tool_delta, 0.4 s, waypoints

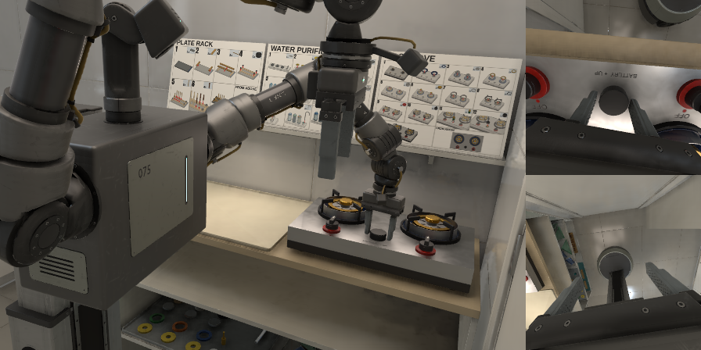R 108 152 577, 0 100 0, -33 0 -94, 110. L 367 529 1172, 0 100 1, -83 0 56, 57. Base. Camera 631, 2 30 95, 100 -5 0

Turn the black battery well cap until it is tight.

R500500499 L501500483500501501500 B500500500
